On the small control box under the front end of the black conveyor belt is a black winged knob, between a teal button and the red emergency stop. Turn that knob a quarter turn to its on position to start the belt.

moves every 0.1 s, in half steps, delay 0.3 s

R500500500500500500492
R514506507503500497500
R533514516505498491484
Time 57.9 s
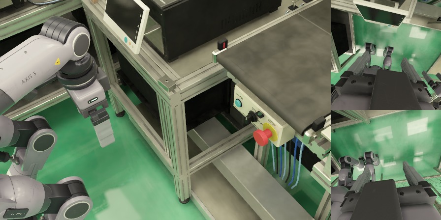C549 R453653368499600500553500415094e412591308 L439618455501600500554499416094e376576489

R562524528508498483500
R587534541513498475477
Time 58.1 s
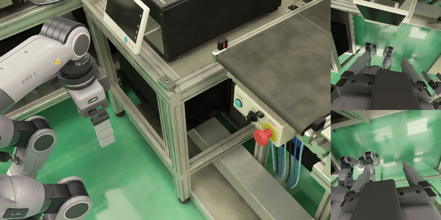C549 R453653368500600500553500415094e412591308 L439618455501600500554499416094e376576489

R602540546518498471500
R608542545519498468492
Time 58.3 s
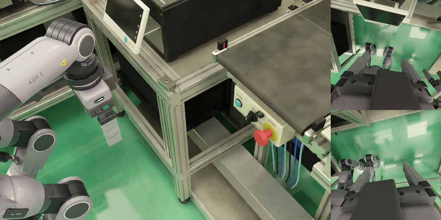C549 R457655370503600503553500415089e414592308 L439618455501600500554499416094e376576489

R609542541520500465500
R607540537522500465492
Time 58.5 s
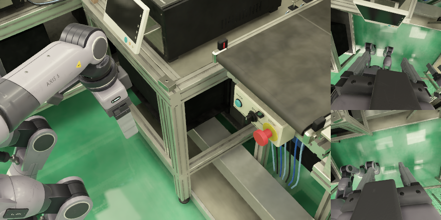C549 R467659375513599508554500416071e419594309 L439618455501600500554499416094e376576489

R604538534524498464500
R599538527524496464492e528556499
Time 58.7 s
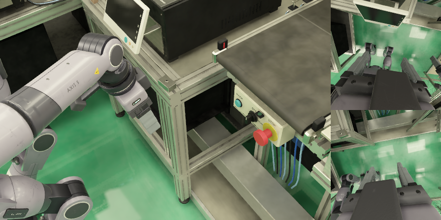C549 R478664379523596515554500416063e425599310 L439618455501600500554499416094e376576489

R590536522524496466500
R581534517524496466493e512564493
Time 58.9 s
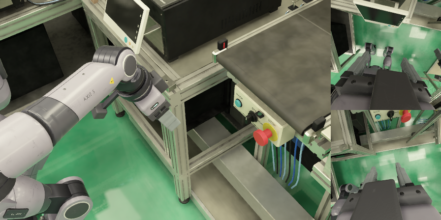C549 R489668383535591522554500416055e430604311 L439618455501600500554499416094e376576489

R572532511524498466500e509560496
R563532506524498464492e501574491
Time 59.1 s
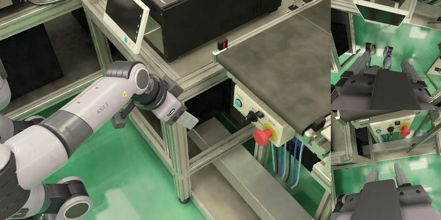C549 R499672386545584530555500416047e433609311 L439618455501600500554499416094e376576489

R554530499524498464500e494572492
R544530496524500466500e495564493
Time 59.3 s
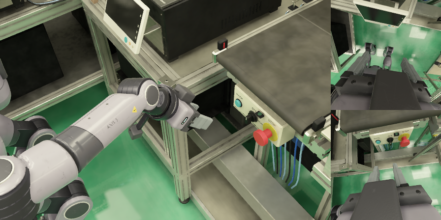C549 R507676387554575538556501417040e435616310 L439618455501600500554499416094e376576489

R533526501523498466500e484580494
R522530499523498466500
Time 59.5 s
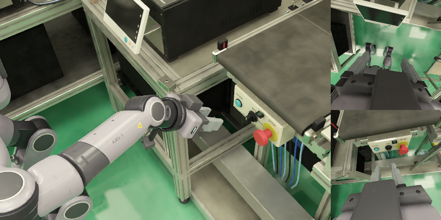C549 R513680388563564544556501417032e435623309 L439618455501600500554499416094e376576489

R515526494522502465500
R506522493522504465500
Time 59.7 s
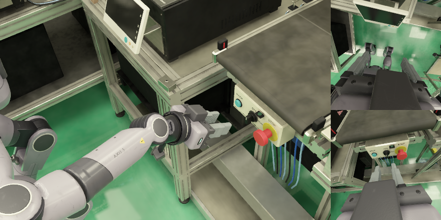C549 R517683387570552549557502418032e434629309 L439618455501600500554499416094e376576489

R498514496522504465500
R492512497522506465500
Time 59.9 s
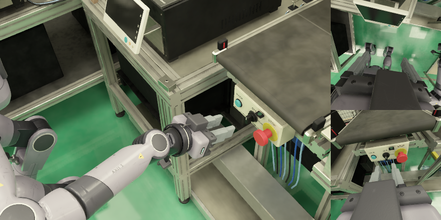C549 R519686387575539553557502418032e431641308 L439618455501600500554499416094e376576489

R488508498517508469500
R489504500513506475500
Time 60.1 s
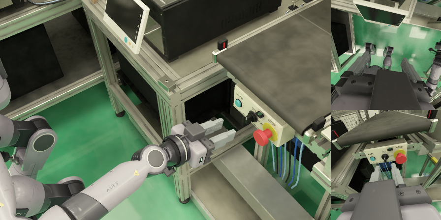C549 R520688386580525555556501417032e424657309 L439618455501600500554499416094e376576489

R494498502509504485500
R501498502504502494500
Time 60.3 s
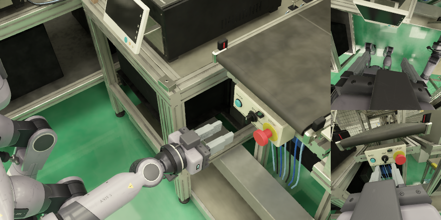C549 R518689386583511554554501416032e416672314 L439618455501600500554499416094e376576489

R503498503
hold
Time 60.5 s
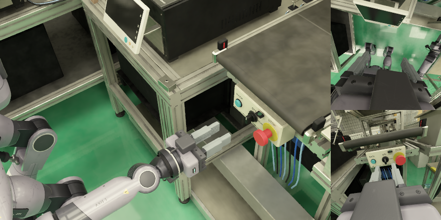C549 R517689386585502553553500415032e410681321 L439618455501600500554499416094e376576489

hold
R503502501
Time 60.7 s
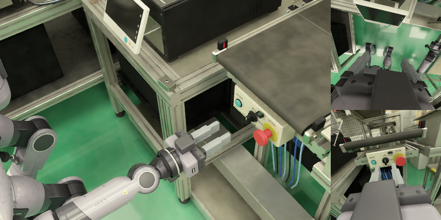C549 R518689387585500552552500415032e409684323 L439618455501600500554499416094e376576489

R518508512
R537516526503500501500
R551518533
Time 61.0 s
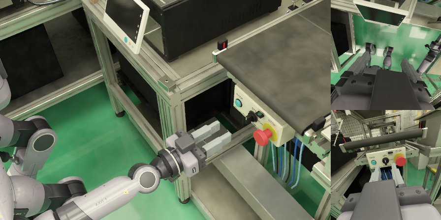C549 R518689387585500552552500415032e409684323 L439618455501600500554499416094e376576489

R554516534501502502500
R549508529
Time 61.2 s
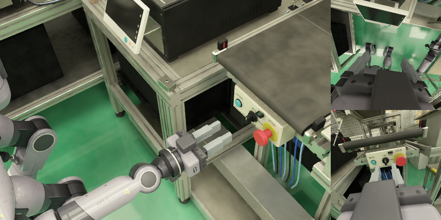C549 R519690388585500552552500415032e410684324 L439618455501600500554499416094e376576489

R540504522
R529500516
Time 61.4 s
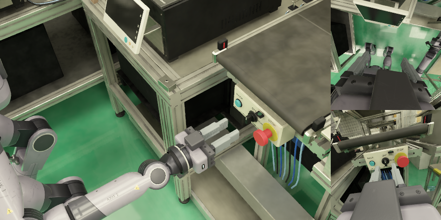C549 R524692392585500553553501415032e415686328 L439618455501600500554499416094e376576489

R520500511
hold
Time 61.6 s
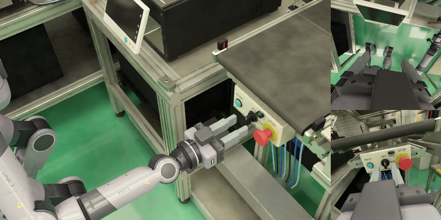C549 R530693395585500552552501415032e420686333 L439618455501600500554499416094e376576489

R503500501
hold
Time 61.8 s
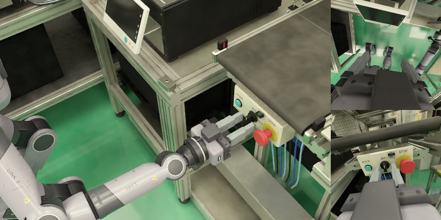C549 R533693397585500552552501415032e423686335 L439618455501600500554499416094e376576489

R500500500500500500468
hold
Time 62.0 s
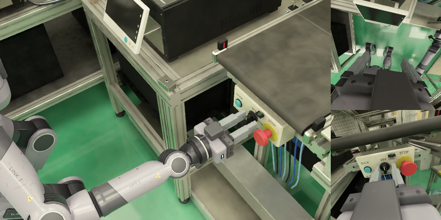C549 R534693398585500552552501415032e424686336 L439618455501600500554499416094e376576489

hold
hold
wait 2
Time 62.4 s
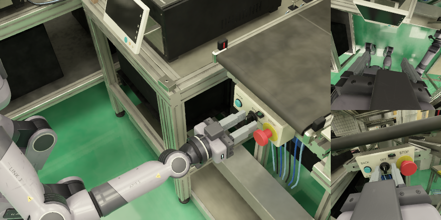C549 R534693398585501552552501415032e424686336 L439618455501600500554499416094e376576489

hold
hold
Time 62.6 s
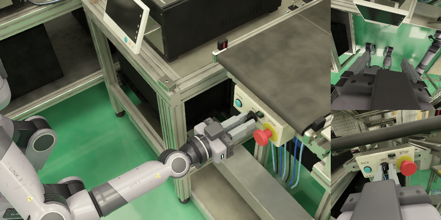C549 R534693399585500553553501415009e424686336 L439618455501600500554499416094e376576489

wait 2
R503500497515502509500
R502500499532502519500
R500500500553500532500
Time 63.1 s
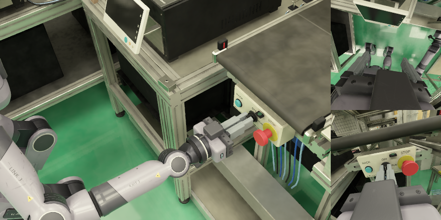C549 R534693399585500553553501415009e424686336 L439618455501600500554499416094e376576489

R500500500573500543500
R500500500587500552500
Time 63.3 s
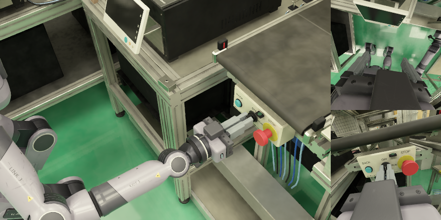C549 R534693399585500553553506415009e424686336 L439618455501600500554499416094e376576489

R500500500595500555500
R500500500596500557500
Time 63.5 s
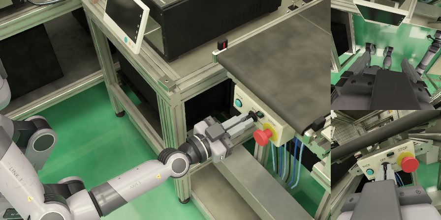C549 R534693399585501553551526418009e424685336 L439618455501600500554499416094e376576489

R500500500595500555500
R500500500583500547500
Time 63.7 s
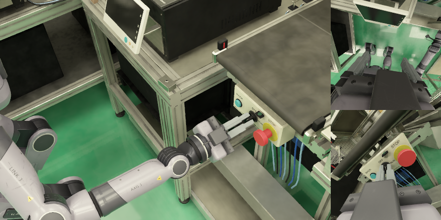C549 R534693399585501552542559431009e425685335 L439618455501600500554499416094e376576489

R500500500566500537500
R500500500537500521500
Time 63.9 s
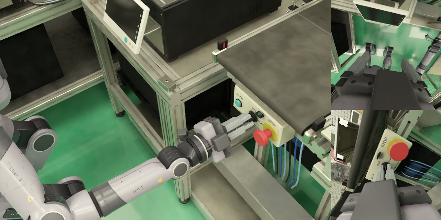C549 R534693399585501552526586457009e425685335 L439618455501600500554499416094e376576489

hold
hold
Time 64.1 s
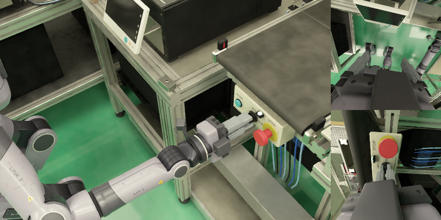C549 R534693399585501552507599486009e425685335 L439618455501600500554499416094e376576489

R500500500503500501521
hold
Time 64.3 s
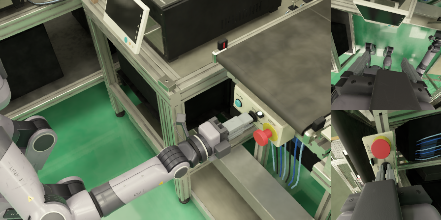C549 R534693399585501552498600501009e425684334 L439618455501600500554499416094e376576489

hold
hold
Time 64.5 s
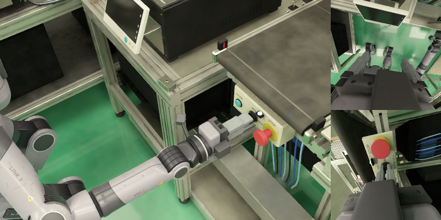C549 R534693399585501552498600501009e425684334 L439618455501600500554499416094e376576489

R497500499
R485498491
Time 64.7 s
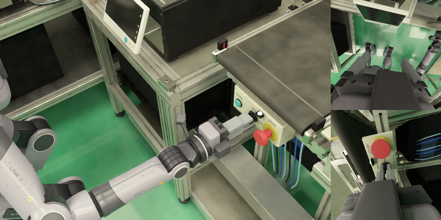C549 R534693399585501552498600501010e425684334 L439618455501600500554499416094e376576489

R469498483
R449500472
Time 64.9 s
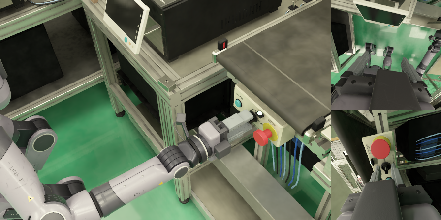C549 R534693399585501552498600502030e425684335 L439618455501600500554499416094e376576489

R432502464
R424502459
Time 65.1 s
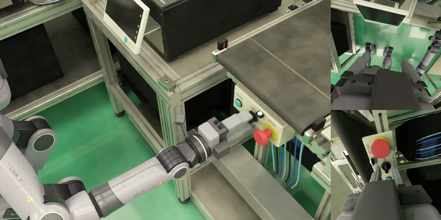C549 R533693398585501552498600502030e424685334 L439618455501600500554499416094e376576489

R424500459
R438498466
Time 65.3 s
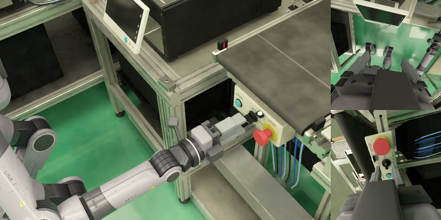C549 R528693395585501552498600502030e419686331 L439618455501600500554499416094e376576489

R452500475502498499500
R474500485
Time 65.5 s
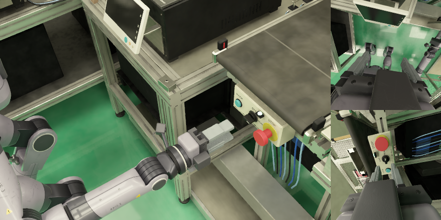C549 R520693390585501552497600502030e411686326 L439618455501600500554499416094e376576489

hold
hold
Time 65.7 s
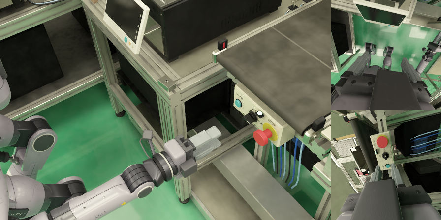C549 R513693386586501552497600502030e404685322 L439618455501600500554499416094e376576489

hold
hold
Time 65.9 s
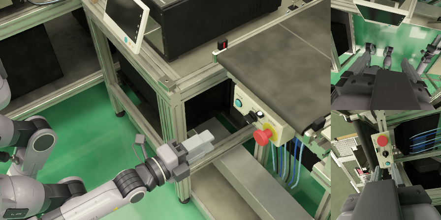C549 R509693384585501552498600502030e401683320 L439618455501600500554499416094e376576489

hold
hold
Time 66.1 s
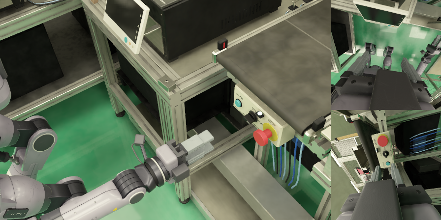C549 R509693384585501552498600503030e401683319 L439618455501600500554499416094e376576489

hold
hold
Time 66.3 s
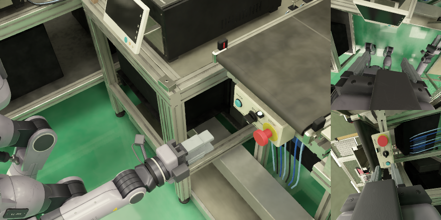C549 R509693384585501552498600503030e401683319 L439618455501600500554499416094e376576489

hold
hold
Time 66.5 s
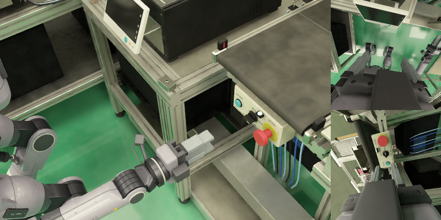C549 R509693384585501552498600503030e401683319 L439618455501600500554499416094e376576489

hold
hold
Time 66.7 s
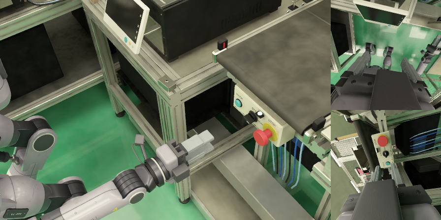C549 R509693384585501552498600503030e401683319 L439618455501600500554499416094e376576489

hold
hold
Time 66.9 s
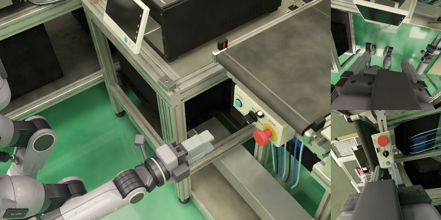C549 R509693384585501552498600503030e401683319 L439618455501600500554499416094e376576489

hold
hold
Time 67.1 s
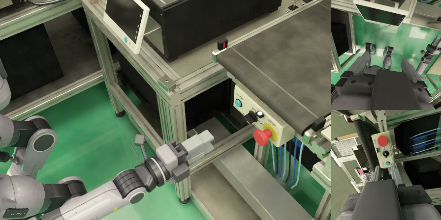C549 R509693384585501552498600503030e401683319 L439618455501600500554499416094e376576489

hold
hold
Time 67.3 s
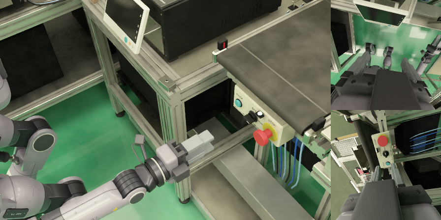C549 R509693384585501552498600503030e401683319 L439618455501600500554499416094e376576489

hold
hold
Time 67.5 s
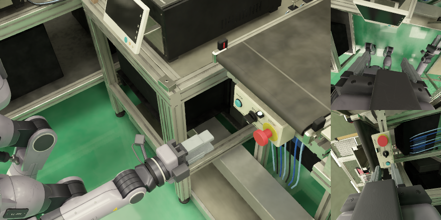C549 R509693384585501552498600503030e401683319 L439618455501600500554499416094e376576489

done
